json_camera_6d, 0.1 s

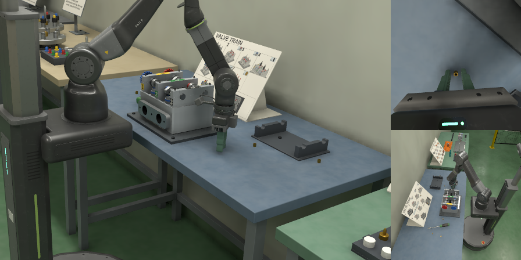R 86 54 1753, -5 93 37, 29 -34 89, 26. Base. Camera 695, 5 -93 -36
{"arm": {"position": [0.086, 0.054, 1.753], "rotation": [-0.954, -0.154, 0.256, 0.295, -0.338, 0.894], "gripper": 0.026}, "base": [0.000, 0.000, 0.000]}

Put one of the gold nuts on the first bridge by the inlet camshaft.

{"arm": {"position": [0.086, 0.054, 1.753], "rotation": [-0.954, -0.156, 0.255, 0.294, -0.338, 0.894], "gripper": 0.007}, "base": [0.000, 0.000, 0.000]}
